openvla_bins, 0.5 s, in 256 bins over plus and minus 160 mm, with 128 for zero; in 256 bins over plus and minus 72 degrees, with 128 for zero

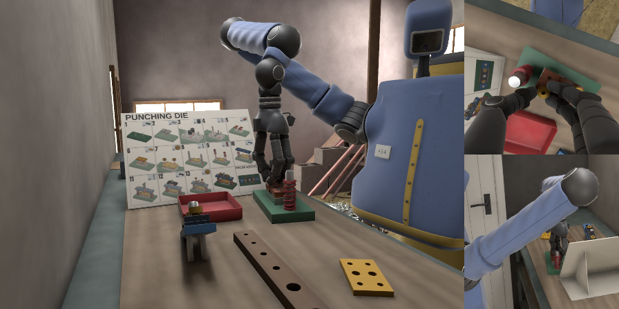R 103 55 855, 3 99 15, 52 11 -85, 15, tips 0 -19 177, 15 19 178, -15 18 178. Camera 281, -3 -99 -15

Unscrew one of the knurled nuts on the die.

127 128 126 125 47 116 0 128 147 118 128 112 121 128 113 122
